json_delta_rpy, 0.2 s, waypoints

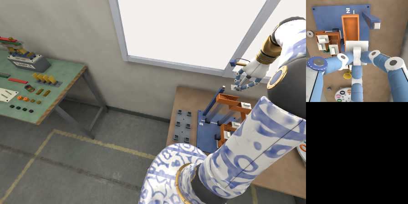R 487 -141 380, 1 0 -100, 84 -54 0, 11, tips 0 -14 146, 12 7 146, -11 6 146. Base. Camera 10 168 815, 55 13 -82, 24 -97 0

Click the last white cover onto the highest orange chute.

{"arm": {"position": {"x": -8.9, "y": -12.0, "z": -22.3}, "rotation": {"roll": 0.0, "pitch": 0.0, "yaw": 2.4}, "grip": 0.00, "thumb": {"thumb_x": 0.0, "thumb_y": 5.3, "thumb_z": -2.3}, "index": {"index_x": -5.6, "index_y": -4.6, "index_z": -3.1}, "middle": {"middle_x": 2.8, "middle_y": -2.4, "middle_z": -1.5}}, "base": {"forward": 0.0, "left": 0.1, "turn_left": 0.0}}
